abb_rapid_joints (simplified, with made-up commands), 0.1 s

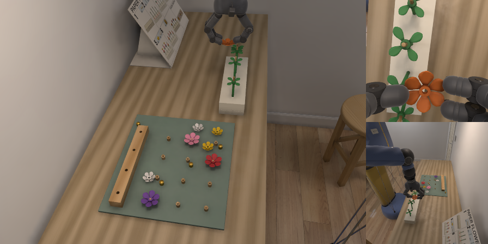R joints 86 60 -100 107 -74 -4 121, 702 -395 202, 3 6 -100, 96 27 4, 36, tips 0 -32 159, 15 27 160, -15 27 160. Torso joints 894. Base. Camera 427 575 817, 31 -63 -71, -92 -38 -6
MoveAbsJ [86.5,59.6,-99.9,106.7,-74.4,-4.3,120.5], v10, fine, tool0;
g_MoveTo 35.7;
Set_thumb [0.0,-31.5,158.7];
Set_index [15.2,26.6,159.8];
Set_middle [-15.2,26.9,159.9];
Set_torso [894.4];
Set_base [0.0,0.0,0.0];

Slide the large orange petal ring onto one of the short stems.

MoveAbsJ [85.4,61.7,-100.1,104.3,-74.5,-5.9,117.7], v300, fine, tool0;
g_MoveTo 20.9;
Set_thumb [0.0,-29.0,157.7];
Set_index [15.2,24.6,159.0];
Set_middle [-15.2,24.9,159.2];
